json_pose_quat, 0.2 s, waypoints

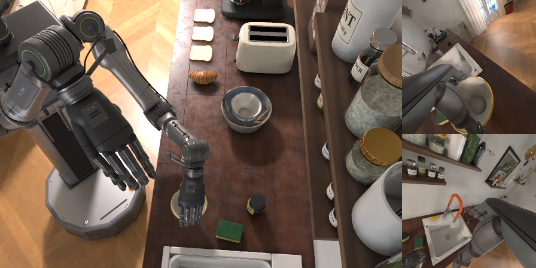R 755 37 766, 9 12 -99, 99 -10 8, 114, tips 18 -13 147, 25 124 148, 5 125 149, -15 125 145, -33 123 122. L 716 184 106, 0 0 -100, -64 77 0, 114, tips 19 18 145, 25 -130 146, 5 -123 148, -15 -121 145, -33 -120 124. Camera 1125 -89 1449, -39 33 -86, 66 75 -1
{"right": {"position": [0.755, 0.037, 0.766], "rotation": [0.013, -0.738, -0.670, -0.072], "gripper": 0.114, "thumb": [0.018, -0.013, 0.147], "index": [0.025, 0.124, 0.148], "middle": [0.005, 0.125, 0.149], "ring": [-0.015, 0.125, 0.145], "little": [-0.033, 0.123, 0.122]}, "left": {"position": [0.716, 0.184, 0.106], "rotation": [0.002, -0.340, 0.940, 0.001], "gripper": 0.114, "thumb": [0.019, 0.018, 0.145], "index": [0.025, -0.130, 0.146], "middle": [0.005, -0.123, 0.148], "ring": [-0.015, -0.121, 0.145], "little": [-0.033, -0.120, 0.124]}}

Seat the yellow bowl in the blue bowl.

{"left": {"position": [0.697, 0.236, 0.124], "rotation": [0.001, -0.340, 0.940, 0.001], "gripper": 0.112, "thumb": [0.018, -0.001, 0.149], "index": [0.024, -0.115, 0.151], "middle": [0.005, -0.120, 0.149], "ring": [-0.015, -0.119, 0.145], "little": [-0.034, -0.120, 0.124]}}
